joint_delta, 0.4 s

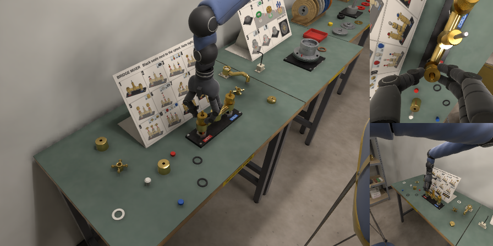R joints 91 44 -116 115 -66 -10 -26, 642 -243 114, 0 0 -100, -100 -8 0, 27, tips 0 -26 176, 15 23 177, -15 25 177. Torso joints 899. Camera 312 507 844, 34 -64 -69, -88 -47 0

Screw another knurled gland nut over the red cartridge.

R483507520499491494925486t500511496i500496499m500489498 T502
